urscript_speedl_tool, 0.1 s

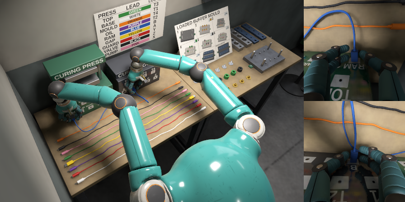R -48 971 854, -7 100 -3, -72 -7 -69, 20, tips 0 -19 146, 12 18 146, -12 18 146. L -338 971 653, 3 100 9, -86 7 -51, 21, tips 0 19 146, 12 -19 147, -12 -19 147. Base. Camera 1025, 4 78 62, 100 -5 0

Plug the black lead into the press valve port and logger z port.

speedl(in_tool([0.081, -0.044, -0.062, 0.01, -0.02, 0.40]), a=5) # right
rq_move(214) # right
set_thumb([0.000, 0.000, 0.000]) # right
set_index([0.000, 0.000, 0.000]) # right
set_middle([0.000, 0.000, 0.000]) # right
speedl(in_tool([0.071, 0.011, -0.060, -0.03, -0.03, -0.43]), a=5) # left
rq_move(213) # left
set_thumb([0.000, 0.000, 0.000]) # left
set_index([0.000, 0.000, 0.000]) # left
set_middle([0.000, 0.000, 0.000]) # left
set_base([0.000, 0.000, 0.00])
